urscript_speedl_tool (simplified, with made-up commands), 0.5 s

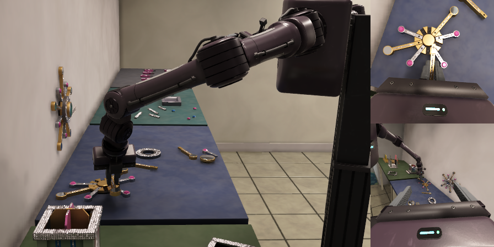R 214 141 1700, -65 7 -75, -71 -39 58, 110. L -194 481 1114, -14 89 44, 96 0 29, 10. Base. Camera 539, 1 27 96, 100 -3 0

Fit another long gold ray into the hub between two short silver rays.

right: speedl(in_tool([0.000, 0.000, 0.000, 0.00, 0.00, 0.00]), a=5)
right: rq_move(0)
left: speedl(in_tool([-0.021, -0.023, 0.036, 0.02, 0.00, -0.02]), a=5)
left: rq_move(254)
set_base([0.000, 0.000, 0.000])
